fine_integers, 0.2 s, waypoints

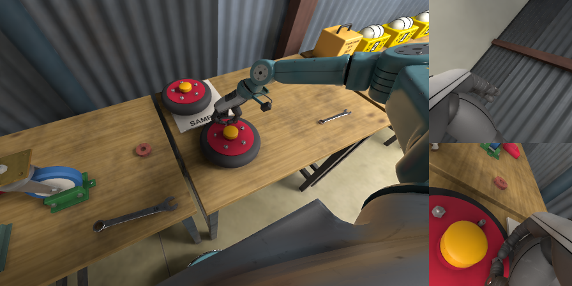R 513 -252 55, 0 -1 -100, 43 90 -1, 2, tips 18 34 106, 18 58 108, 6 45 63. L 433 439 631, 100 -9 2, -8 -96 -26, 96, tips 15 12 123, 21 -106 124, 4 -106 125. Base. Head -25 54. Camera 133 -31 535, 53 -25 -81, -42 -91 0
51284,-25167,5511,-6972,-30632,156,195,1828,3420,10580,1828,5772,10809,641,4457,6295,43346,43851,63086,-20803,3648,-21548,9600,1513,1194,12311,2122,-10563,12425,408,-10616,12531,0,0,0,-4384,9407

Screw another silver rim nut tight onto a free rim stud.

51380,-25433,5711,-7181,-30608,102,422,1805,3214,10595,1829,5975,10828,641,4407,6356,43384,43762,63002,-20790,3657,-21556,9600,1512,1192,12311,2122,-10561,12426,408,-10614,12531,6,-66,-3,-4323,9401
